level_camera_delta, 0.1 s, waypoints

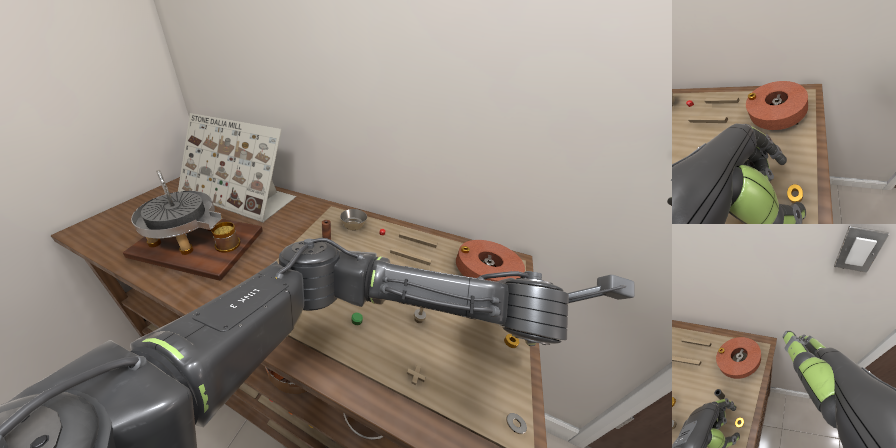R 432 215 268, -45 88 14, 62 19 76, 28, tips 56 104 74, 27 144 96, 4 150 106, -18 145 97, -40 123 86. L 341 448 308, 45 89 -3, -3 -2 -100, 31, tips 15 -15 125, 15 -79 126, 6 -43 74, -10 -40 66, -22 -39 59. Base. Head 28 36. Camera 523, 0 58 81, 100 0 0

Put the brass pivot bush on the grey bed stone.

R518493482497485478499t500500501i500500500m500503496r500499501l500501499 L504526500502501502499t500500500i500500500m500500500r500501500l500500500 B500500500
